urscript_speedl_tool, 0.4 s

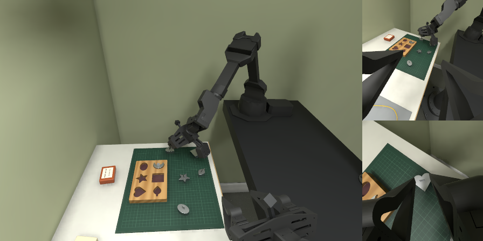R -35 528 672, -52 77 38, 60 1 80, 25. L 116 347 262, -33 35 88, 94 11 32, 66. Camera 574, 0 53 85, 100 0 0

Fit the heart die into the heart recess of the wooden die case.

speedl(in_tool([-0.024, -0.009, 0.036, -0.01, -0.01, -0.03]), a=5) # right
rq_move(158) # right
speedl(in_tool([0.000, 0.000, 0.000, 0.00, 0.00, 0.00]), a=5) # left
rq_move(0) # left
